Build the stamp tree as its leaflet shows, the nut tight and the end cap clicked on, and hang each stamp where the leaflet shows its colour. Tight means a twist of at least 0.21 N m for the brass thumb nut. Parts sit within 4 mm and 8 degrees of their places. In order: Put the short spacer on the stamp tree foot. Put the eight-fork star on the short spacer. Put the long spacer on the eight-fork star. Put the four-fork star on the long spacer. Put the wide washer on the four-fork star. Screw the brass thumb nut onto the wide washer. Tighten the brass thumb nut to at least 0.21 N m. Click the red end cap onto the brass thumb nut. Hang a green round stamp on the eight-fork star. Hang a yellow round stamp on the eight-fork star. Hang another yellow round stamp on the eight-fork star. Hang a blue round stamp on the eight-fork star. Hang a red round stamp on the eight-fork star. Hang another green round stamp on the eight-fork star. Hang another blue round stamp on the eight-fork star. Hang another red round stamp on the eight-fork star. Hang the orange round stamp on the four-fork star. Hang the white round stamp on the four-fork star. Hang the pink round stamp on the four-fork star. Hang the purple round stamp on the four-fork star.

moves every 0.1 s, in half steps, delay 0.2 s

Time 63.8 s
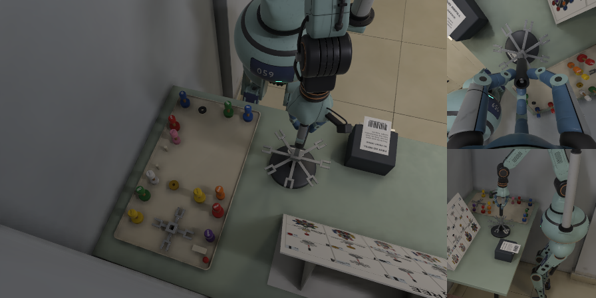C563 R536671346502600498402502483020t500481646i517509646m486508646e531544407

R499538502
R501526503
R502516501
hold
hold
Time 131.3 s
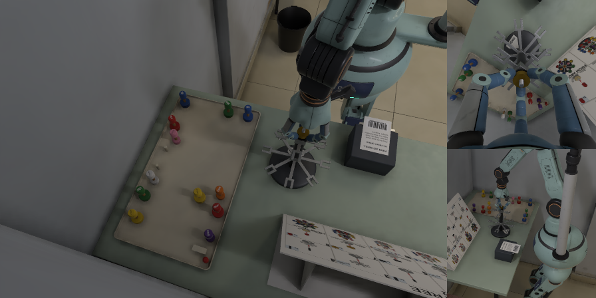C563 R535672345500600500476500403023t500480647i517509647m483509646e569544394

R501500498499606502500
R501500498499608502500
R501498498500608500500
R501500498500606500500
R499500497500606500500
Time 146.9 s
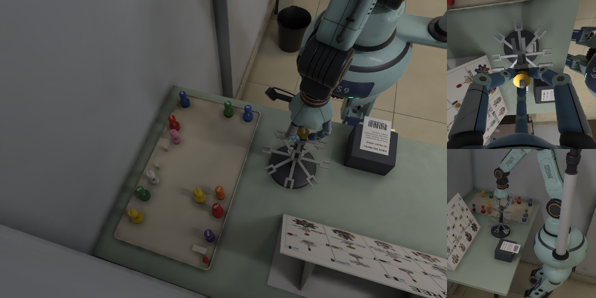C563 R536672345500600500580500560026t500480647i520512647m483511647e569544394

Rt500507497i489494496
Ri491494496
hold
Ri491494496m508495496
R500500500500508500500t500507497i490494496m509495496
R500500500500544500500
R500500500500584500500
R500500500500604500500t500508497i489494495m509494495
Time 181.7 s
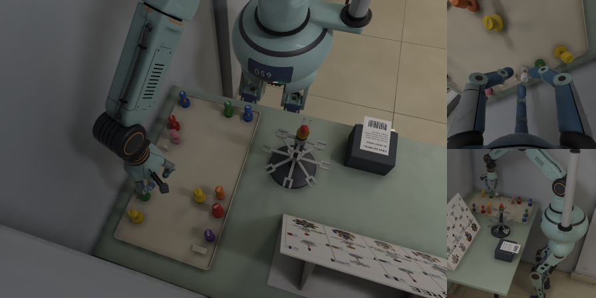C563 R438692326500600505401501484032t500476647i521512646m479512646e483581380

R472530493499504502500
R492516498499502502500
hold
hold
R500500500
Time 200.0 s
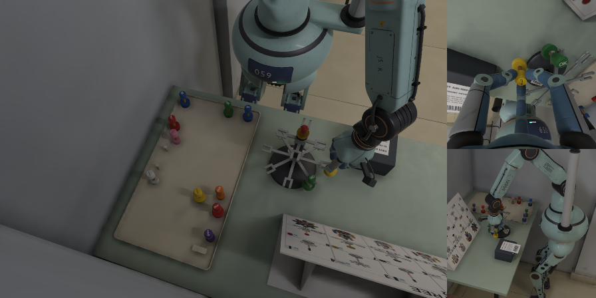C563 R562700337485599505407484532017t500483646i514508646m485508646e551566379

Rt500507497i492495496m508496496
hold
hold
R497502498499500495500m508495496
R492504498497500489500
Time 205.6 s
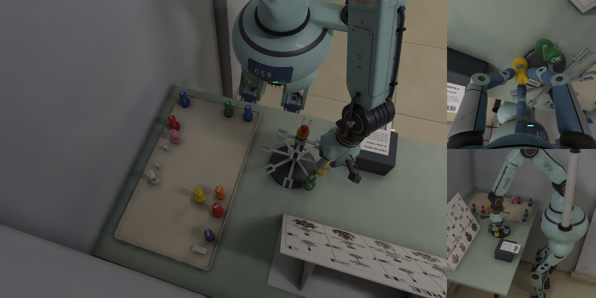C563 R556702339490599504406489532027t500479646i519511647m482511646e546565379

Rt500499500
hold
R502492501
R505478499
R521460492
R546446478
R541438459500502500500t500498500i502501500m498501500
R507436441501504498500
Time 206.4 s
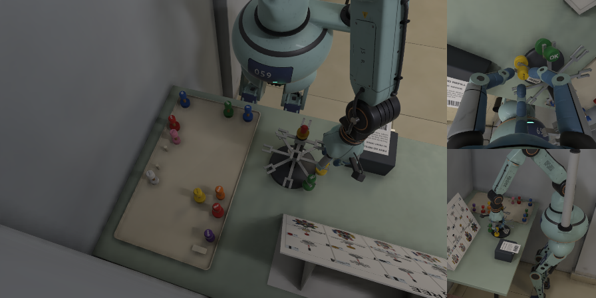C563 R558697338490599504406489532028t500478647i519511647m481511646e546562382

R475434432501506498500t500498500
R455434431498506499500
R440448441498506499500
R422462451498506499500
R407478465498506499500
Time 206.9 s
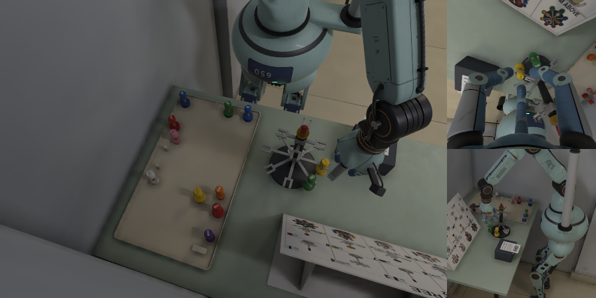C563 R557679323491600504407490536032t500476647i521512647m479512646e543560384

R398492479500506500500
R396504491500506500500
R397512497498506499500
R398520502498506499500
R401526506500504500500
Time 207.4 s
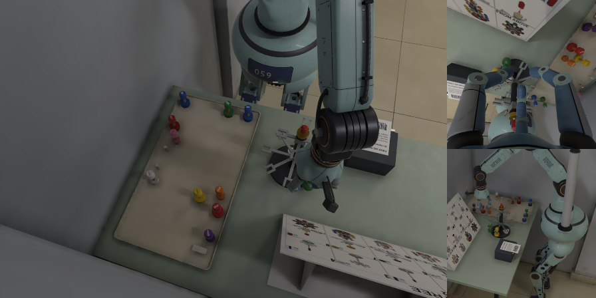C563 R532674315493600504409492541033t500475647i521512647m479512646e531559383

R401530506500504500500
R403534507497506501500
R401536511497506501500
R402540512500506500500
R405540511500506500500
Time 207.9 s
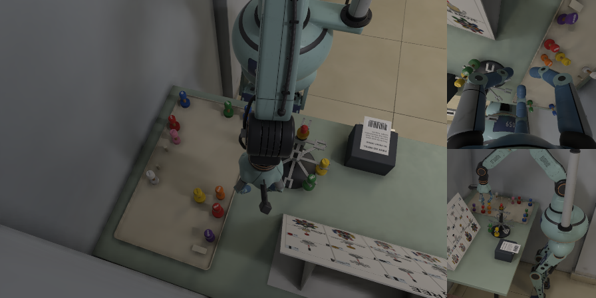C563 R504681317494600503411493546033t500475647i521512647m479512646e518562381

R404540513500506500500
R406540514498504499500
R407538512497504501500
R427536510499504502500
R457536505
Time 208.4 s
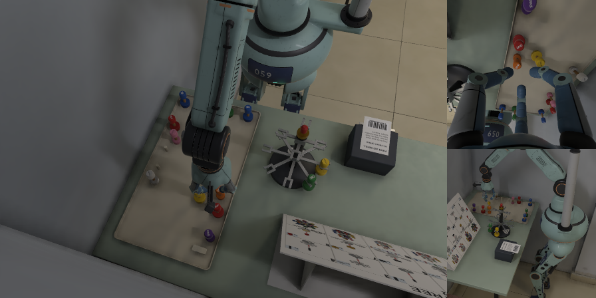C563 R477692321496600503414495551033t500475647i521512647m479512646e504570378

R485526502500502500500
R496510500
R500502500
hold
hold
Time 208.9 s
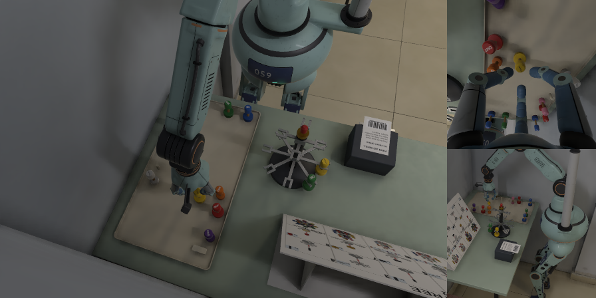C563 R466700322496600503415495553033t500476647i521512647m479512646e497576376

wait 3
R501512498
R502524497499500502500
R500530496
R499530497
R500526500
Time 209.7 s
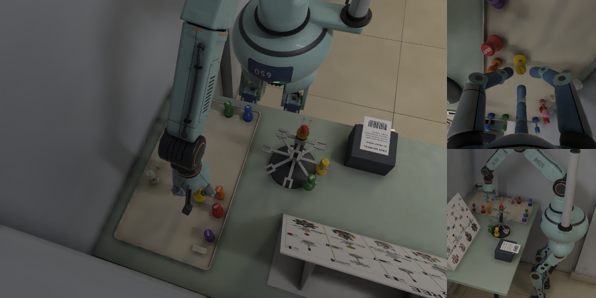C563 R466702322495600503415495553033t500476647i521512647m479512646e497577375

R500518500
hold
hold
R500500500t500505500i495497500m504498500
hold
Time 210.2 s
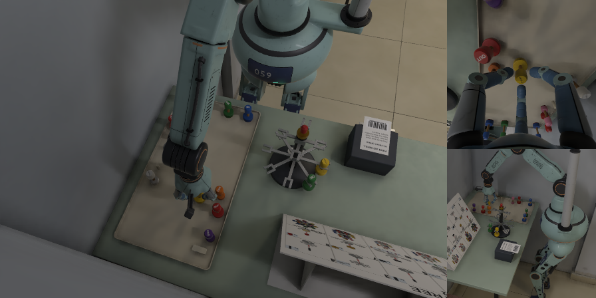C563 R466708322495600503415494553033t500476647i521512647m479512646e496581372

Rt500505500i495497500
Rt500505500i495497499m504498500
Rt500505500i495497499m504498500
Rt500503500i495497500m504498500
Rt500502499i497498499m502499499
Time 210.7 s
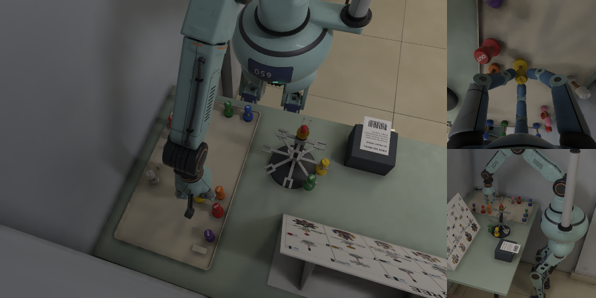C563 R466708322495600502415494553022t500481647i516509647m483510646e496581372

Rt500506497i492495496m507496496
Rt500510495i488493492m511493493
Rt500510495i488493492m512493493
Ri488493493m511494494
hold
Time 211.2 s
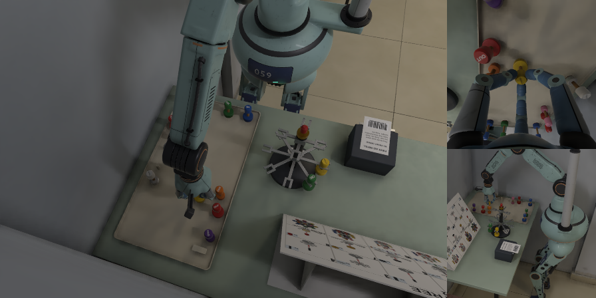C563 R466708322495600502415494553017t500483647i514508646m485509646e496581372

Rt500508497i490494495m509495496
Rt500506497i492495496m507496497
hold
R500498500
R500484500
R502464504
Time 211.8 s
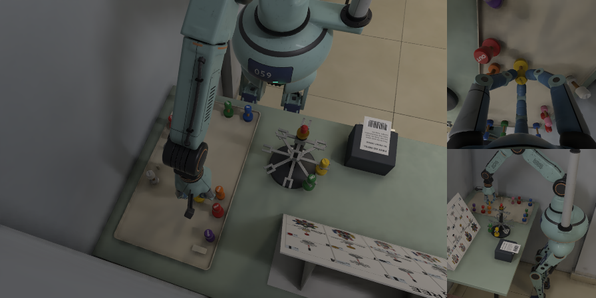C563 R466708322495600502415494553018t500483646i514508646m485509646e496581372

R508438519
R513418536
R519408551
R521406554t500508496i490494495m509495495
R524408554t500509496i489493494m510494495
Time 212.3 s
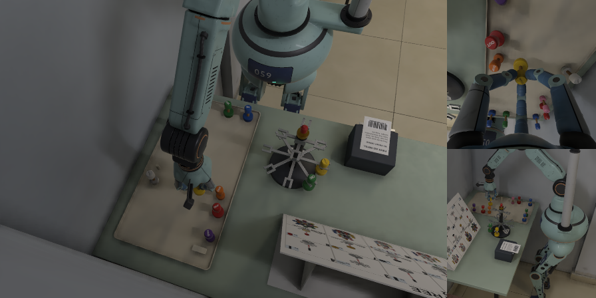C563 R468696325495600502415495553018t500483646i514508646m485509646e499571379

R530412555m511494494
R544420554t500509496
R560430552503502499500
R576442548i488493494
R587452545
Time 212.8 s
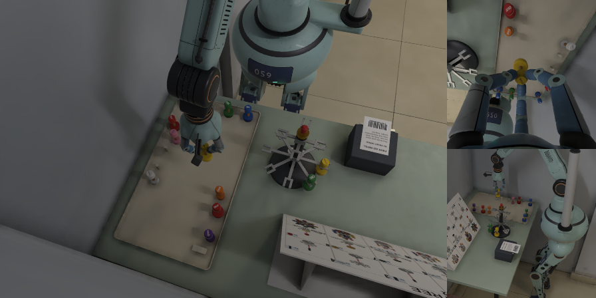C563 R476671340495600502415495553017t500483646i514508646m485509646e509551398

R592464541
R597472537
R602480533501502498500
R607484531
R604490529
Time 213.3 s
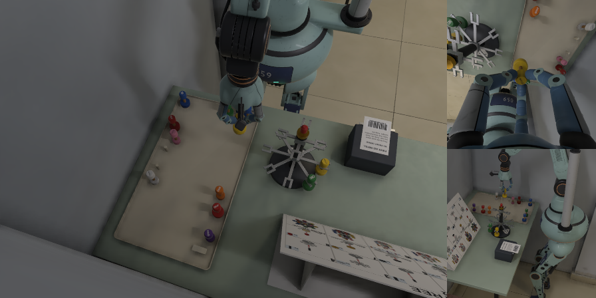C563 R500659352494600502416494553017t500483646i514508646m485509646e522541415

R607492527
R607496524
R607500524
R608504522
R606506521501502498500
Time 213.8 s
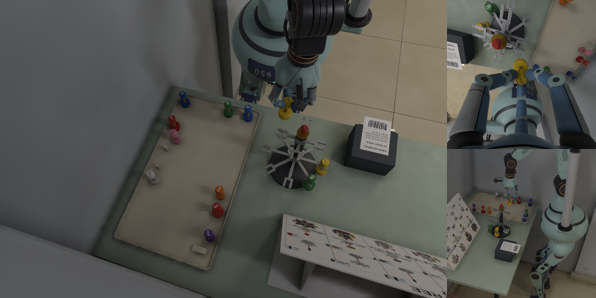C563 R529656359494600502416494554017t500483646i514508646m485509646e528538425

R609512521
R607518520
R605532516
R592548510
R561572499
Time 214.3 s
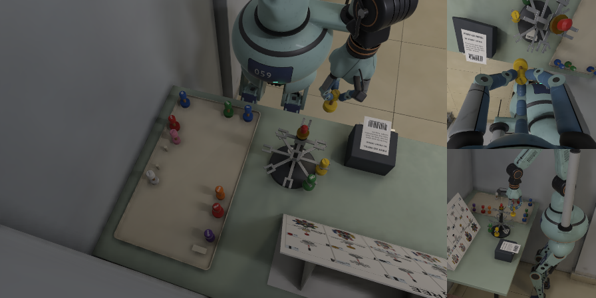C563 R559659365494600503416494555017t500483646i514508646m485509646e534539422

R524592487500502496500
R489598479
R466598475m510493495
R457594474
R457588474
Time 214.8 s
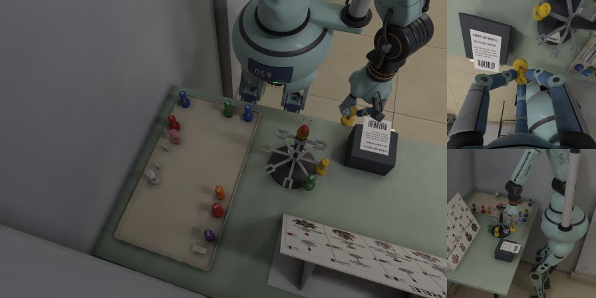C563 R570679363495600503417494555017t500483646i514508646m485509646e546546405

R467566481
R479546488
R491522495
hold
hold
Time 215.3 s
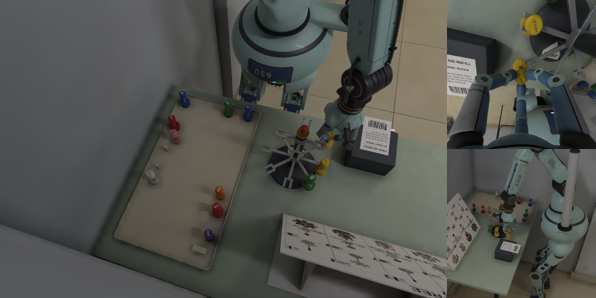C563 R561699358496600503417495555017t500483646i514508646m485508646e547557388

hold
hold
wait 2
R496502495
R491502488
R487502487
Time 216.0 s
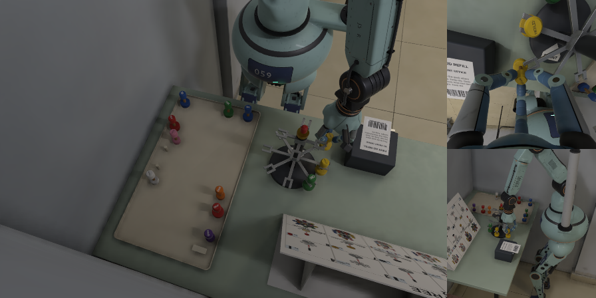C563 R561700358496600503417495555017t500483646i514508646m485508646e547557388

R483502490
R482502491
R482500491
R486500492
R491500495
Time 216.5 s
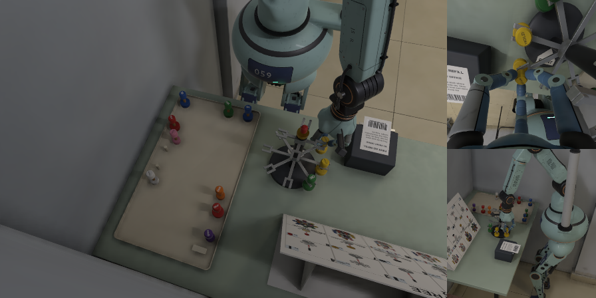C563 R557700355496600503417495555017t500483646i514508646m485508646e545558386

R496504500
R496504502
R498504503
R499504502
R499504502
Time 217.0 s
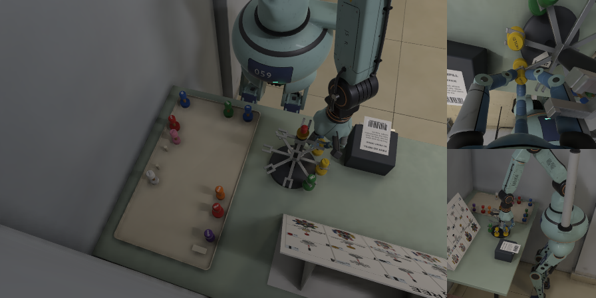C563 R554701354496600503417495555017t500483646i514508646m485508646e544559385

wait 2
Rt500505498i494496497m505497498
Rt500501500i499500500m500500501
Rt500498500i502501500m498501500
Rt500496500i503502500m497502500
hold
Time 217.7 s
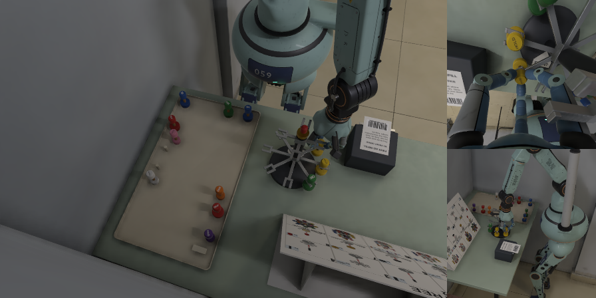C563 R554701354496600503417495555019t500482647i515508647m484508646e544559385

hold
Ri502502500
hold
Ri502501500m499501500
Rt500499500
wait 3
R503484502
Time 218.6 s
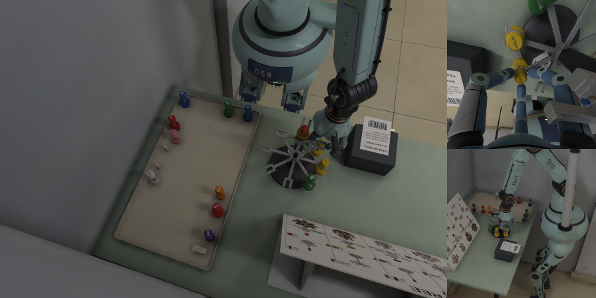C563 R554702354496600503417495555028t500478647i519511646m481511646e544559385

R512466507
R533448522
R549436539t500498500i502501500m498501500
R537422548503500499500
R505416550504498500500
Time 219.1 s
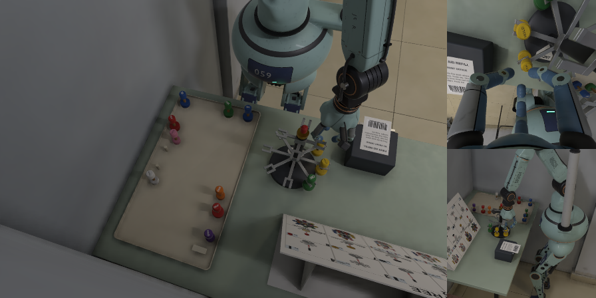C563 R559693357496600503417495555029t500477647i519511646m481511646e544554391

R460434548507496500500
R424458545508496498500
R403482538508498498500
R397496532507498500500
R395504528506496501500
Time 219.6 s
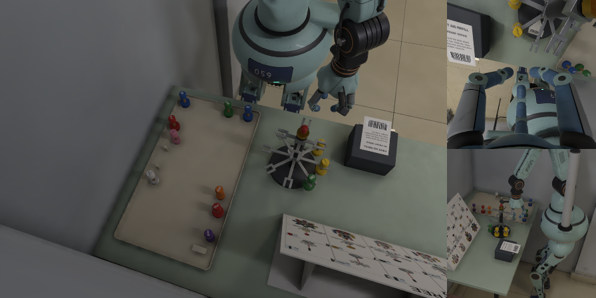C563 R552676370497600506415494553033t500476647i521512647m479512646e537542411

R394510525504496500500
R392514524504496500500
R391516523504496500500
R391516523505496503500
R391518526505498503500
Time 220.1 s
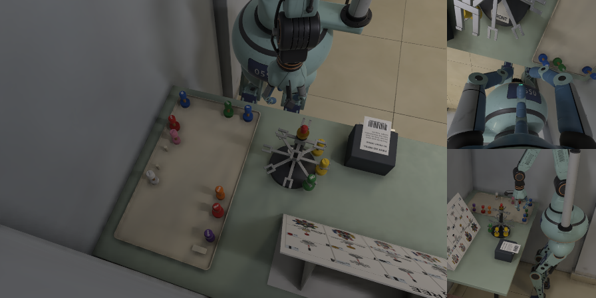C563 R523678378498599511414493550033t500476647i521512647m479512646e527541416

R393520527504498500500
R394520525504496500500
R393520527503496502500
R395522531505496503500
R394524533505496503500
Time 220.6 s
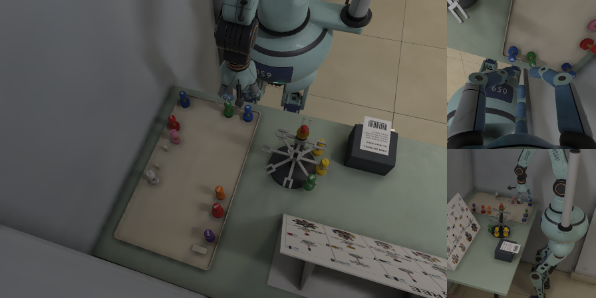C563 R494683386499599514412492547033t500476647i521512647m479512646e516543412

R396528534504496500500
R398530539504496500500
R403532542
R403532545503498502500
R412532543506496501500
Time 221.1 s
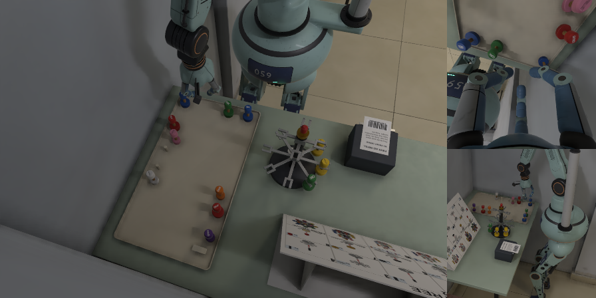C563 R467690396499598518411491544033t500476647i521512647m479512646e499549409

R438534530
R466534515
R488520504
R496506502
hold
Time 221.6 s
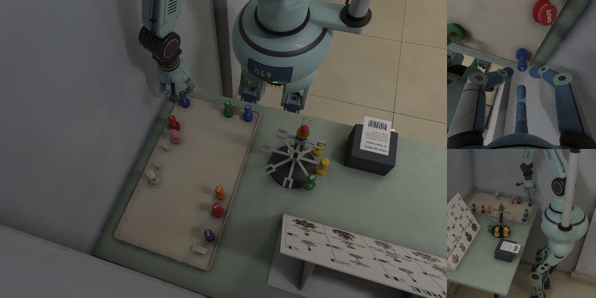C563 R450699405499598521410490542033t500476647i521512647m479512646e483557408

hold
hold
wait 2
R499512506
R498526511
R498536508
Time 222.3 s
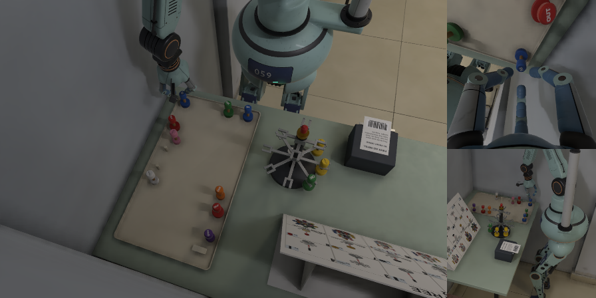C563 R450699405498598521410489542033t500476647i521512647m479512646e483558408

R501538503
R500532500
R500520500
R500510500
hold
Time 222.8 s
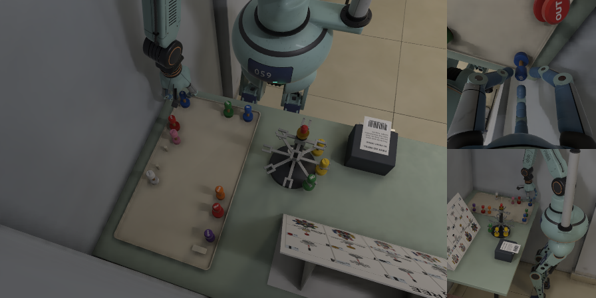C563 R450708406498598521410490542033t500476647i521512647m479512646e477564405

hold
Rt500505500i496498500m504498500
hold
Rt500505500i496498500m504498500
Rt500505500i496498500m504498500
Rt500505500i496498500m504498500
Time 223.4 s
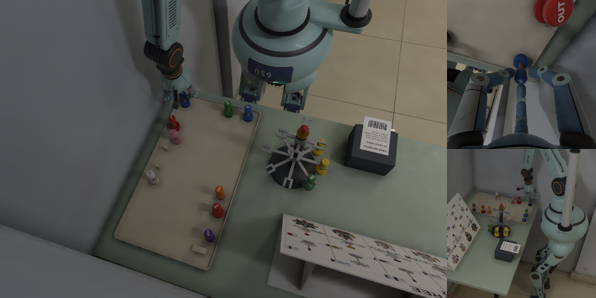C563 R450709406498598521410489542027t500479647i519511647m481511646e476565404

Rt500505500i496498500m504498500
Rt500502499i498498499m502499499
Rt500505497i493496496m506496496
Rt500508495i488493493m511494494
Rt500510495i487492493m512493494
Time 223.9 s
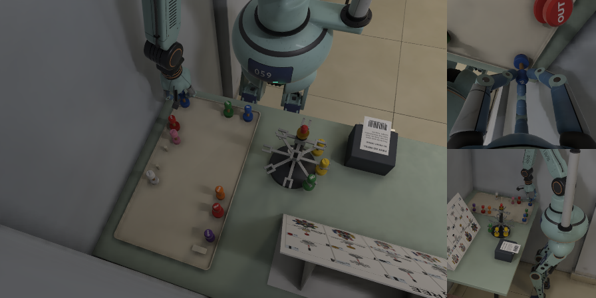C563 R450709406498598521410489542020t500483647i516510647m484509647e476565404

hold
hold
R500484500
R505470496
R530470476499506502500
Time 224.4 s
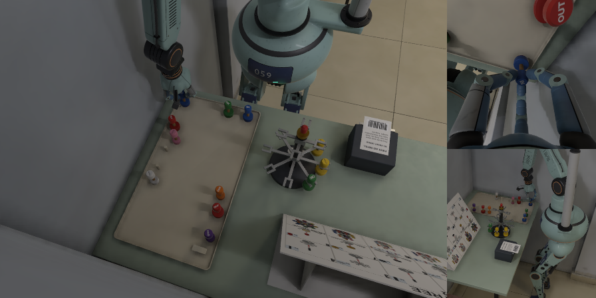C563 R450709406498598521410489542018t500484646i515509646m485508646e476565404

R557478455500512500500
R574488442500514500500
R580496436498514499500
R580496436498516499500
R580494436501516498500
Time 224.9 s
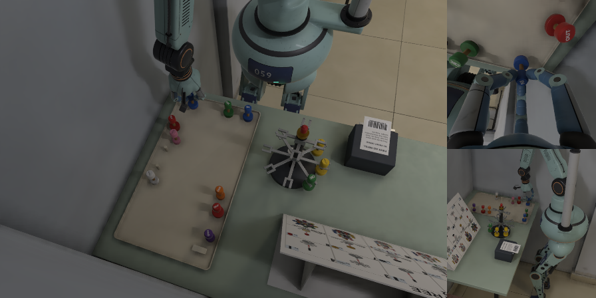C563 R460703397499598521413489549018t500484646i515509646m485508646e486559401

R581494434501516498500
R579492433498516499500
R578490435498516499500
R579490433499516497500
R579492433499516497500
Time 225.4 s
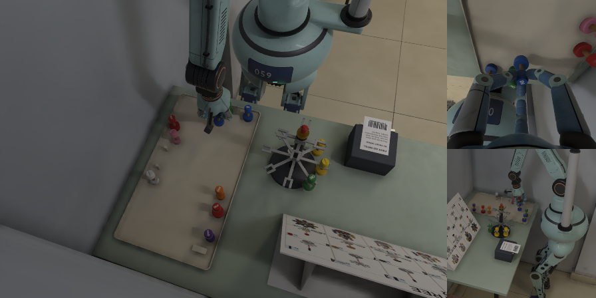C563 R482701379502598521421489561018t500484646i515509646m485508646e500558392

R578490432499516497500
R576488431501516498500
R569490434500514500500
R547504456498508499500
R527516479499504497500
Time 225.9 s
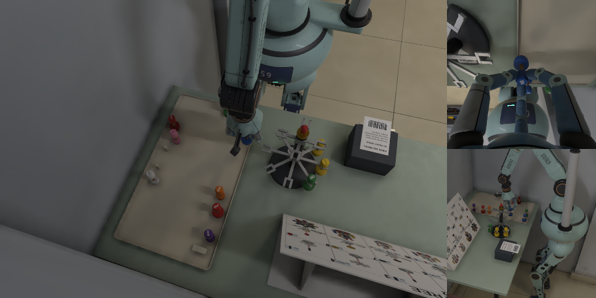C563 R504698360505598521431489571018t500484646i515509646m485508646e512559386

R511516493
hold
hold
hold
hold
